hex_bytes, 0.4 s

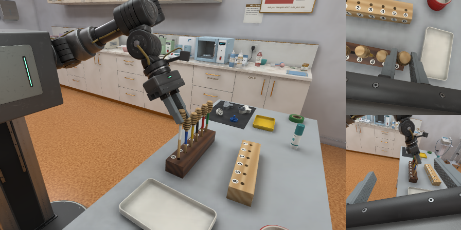R -265 67 243, 52 12 85, 81 -40 -44, 110. L 31 225 481, 49 81 -32, -53 -1 -85, 24. Camera 1265, 1 42 91, 100 -3 0

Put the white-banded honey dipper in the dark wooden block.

8008007FF8008008000007DB8098197FA82A7FEFFF
